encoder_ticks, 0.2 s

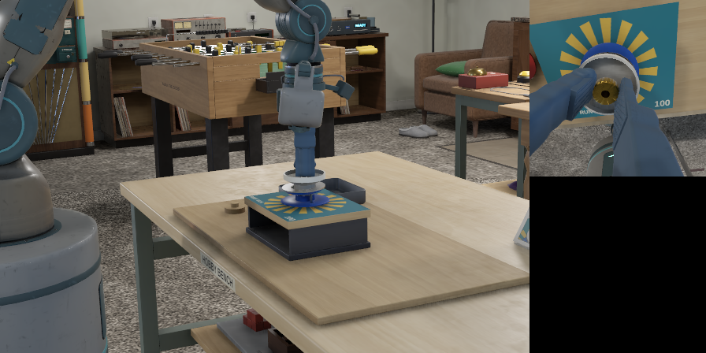R joints 3 24 110 0 46 -159, 527 -24 143, -1 0 -100, -40 -92 1, 24. Torso joints 145. Camera -70 -1352 460, 36 91 -22, 93 -37 -4
2078,2322,3301,2045,2576,240,24,145

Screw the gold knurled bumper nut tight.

2076,2317,3310,2044,2569,391,0,145
